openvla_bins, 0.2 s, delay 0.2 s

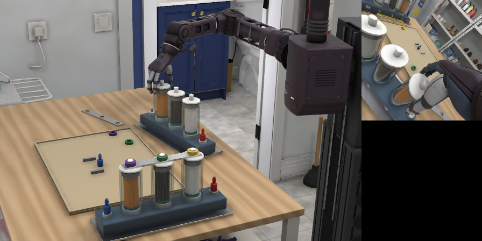R -65 -113 2067, -1 93 38, -66 28 -70, 72, tips 13 -3 105, 20 80 105, 5 83 105, -8 34 56, -18 33 50. Base. Camera 847, 1 -92 -38

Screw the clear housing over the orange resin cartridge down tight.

128 128 128 128 128 128 200 127 131 128 128 124 128 128 125 128 128 128 128 128 128 128 128 128 128
